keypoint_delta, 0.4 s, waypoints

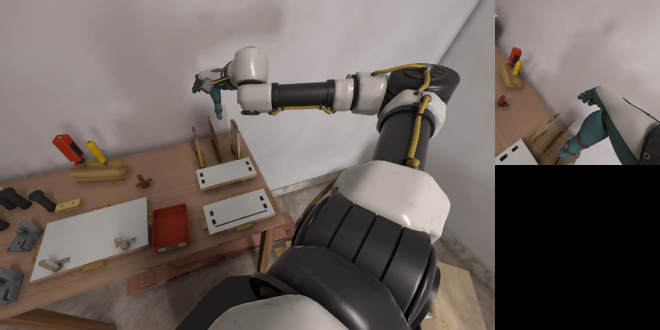R -121 349 567, -26 94 22, -64 -34 69, 96, tips 15 -12 123, 21 106 124, 4 106 125, -13 107 122, -28 104 102. Base. Head -49 48. Camera 723, 0 75 67, 100 0 0

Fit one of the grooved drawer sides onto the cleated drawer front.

R524513525432494554498433560
